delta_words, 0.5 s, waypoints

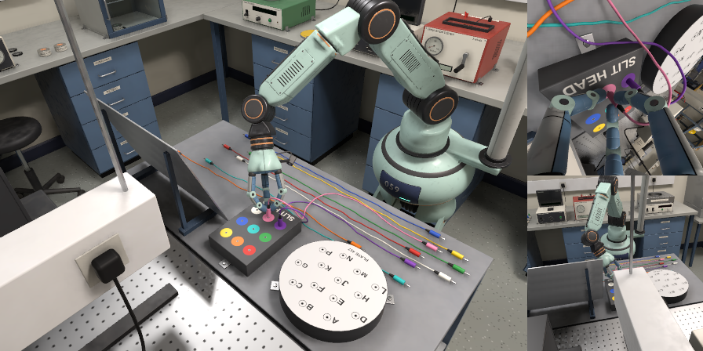R -16 691 722, 7 80 -60, 5 -60 -80, 13, tips 0 -23 147, 10 1 143, -11 1 143. Base. Camera 766, -3 63 78, 100 4 0

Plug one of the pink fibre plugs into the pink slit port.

R down 2 tipaway 0 open 18i513510502m487509502 B500500500
